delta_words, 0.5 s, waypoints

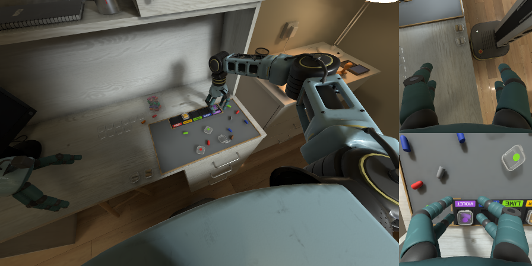R 94 508 487, 6 99 -14, -92 0 -39, 42, tips 19 -29 131, 19 29 131, -19 29 131, -19 -29 131. L -381 395 91, 41 91 9, 21 1 -98, 112, tips 19 66 131, 19 -66 131, -19 -66 131, -19 66 131. Base. Head -22 57. Camera 559, 0 84 54, 100 0 0

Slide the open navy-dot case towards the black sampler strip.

R right 37 up 19 near 194 tipnear 1 ccw 4 open 1t500499500i500501500m500500500r500500500 L right 0 B500500500
